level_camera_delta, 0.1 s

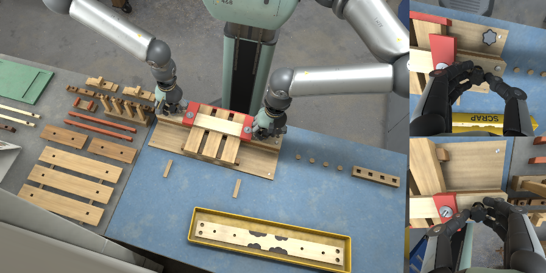R -145 973 596, 0 100 1, -97 0 26, 28, tips 0 -23 145, 23 18 145, 0 23 147, -23 17 145. L 189 973 493, 0 100 0, 98 0 -21, 28, tips 0 22 144, 23 -17 145, 0 -24 147, -23 -17 145. Base. Camera 1064, -3 90 44, 100 3 0

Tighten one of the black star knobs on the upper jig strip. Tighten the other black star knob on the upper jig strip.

R500500500500558500485t500508498i500500500m500492498r500500500 L500499500499558499485t500492498i500501500m500509498r500501500 B500500500
